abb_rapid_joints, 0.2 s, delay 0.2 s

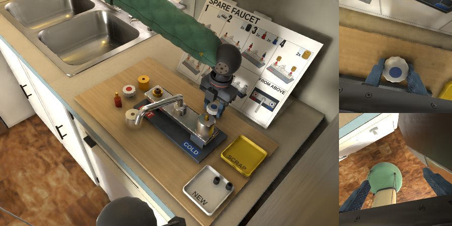R joints -8 27 -11 132 28 -115 29, 467 -276 981, 0 0 -100, 0 -100 0, 110. L joints 76 15 -106 65 -95 67 -113, 896 -3 942, 0 0 -100, 22 -97 0, 44. Torso joints 943. Base. Camera 451 -398 1575, 37 54 -75, 85 -53 3
T_ROB_R: MoveAbsJ [-7.5,27.3,-11.3,132.1,27.5,-115.2,28.8], vmax, fine, tool0;
T_ROB_R: g_MoveTo 110.0;
T_ROB_L: MoveAbsJ [76.1,14.7,-105.9,65.4,-95.2,66.6,-113.4], vmax, fine, tool0;
T_ROB_L: g_MoveTo 43.8;
Set_torso [943.4];
Set_base [0.0,0.0,0.0];

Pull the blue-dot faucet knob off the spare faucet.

T_ROB_L: MoveAbsJ [76.1,14.6,-105.9,65.2,-95.1,66.6,-113.4], vmax, fine, tool0;
T_ROB_L: g_MoveTo 65.8;
